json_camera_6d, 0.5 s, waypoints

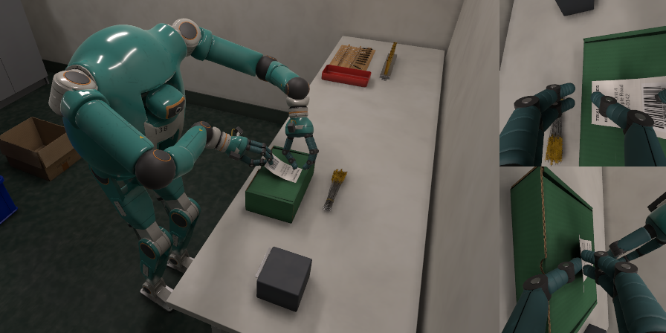R 60 -20 1248, 89 35 29, 45 -56 -70, 0, tips 0 -8 145, 12 5 147, -12 6 147. L 160 -6 1205, 6 99 9, -88 1 48, 21, tips 0 20 145, 12 -18 147, -12 -18 147. Base. Camera 894, 0 -78 -63
{"right": {"position": [0.060, -0.020, 1.248], "rotation": [0.078, -0.752, 0.654, 0.449, -0.559, -0.697], "gripper": 0.000, "thumb": [0.000, -0.008, 0.145], "index": [0.012, 0.005, 0.147], "middle": [-0.012, 0.006, 0.147]}, "left": {"position": [0.160, -0.006, 1.205], "rotation": [-0.478, 0.104, -0.872, -0.876, 0.008, 0.482], "gripper": 0.021, "thumb": [0.000, 0.020, 0.145], "index": [0.012, -0.018, 0.147], "middle": [-0.012, -0.018, 0.147]}, "base": [0.000, 0.000, 0.000]}

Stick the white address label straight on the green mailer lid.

{"right": {"position": [0.060, -0.020, 1.249], "rotation": [0.087, -0.758, 0.647, 0.447, -0.551, -0.705], "gripper": 0.016, "thumb": [0.000, -0.019, 0.145], "index": [0.012, 0.015, 0.147], "middle": [-0.012, 0.015, 0.147]}, "left": {"position": [0.155, 0.021, 1.230], "rotation": [-0.479, 0.104, -0.872, -0.876, 0.008, 0.482], "gripper": 0.021, "thumb": [0.000, 0.020, 0.145], "index": [0.012, -0.019, 0.146], "middle": [-0.012, -0.019, 0.147]}, "base": [0.000, 0.000, 0.000]}
